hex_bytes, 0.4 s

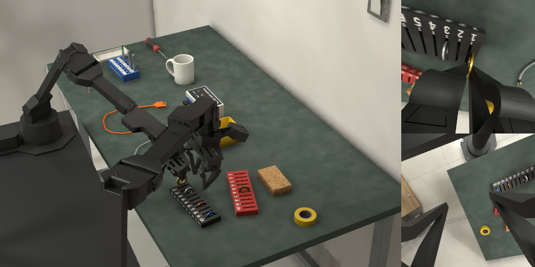R -41 1027 1320, -9 99 -4, -35 1 94, 66. L -104 1237 1600, 29 94 19, -51 -2 86, 2. Camera 1292, -2 56 83, 100 4 0

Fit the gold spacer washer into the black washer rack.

8008008008008008000008307BC8467D080081EFFF
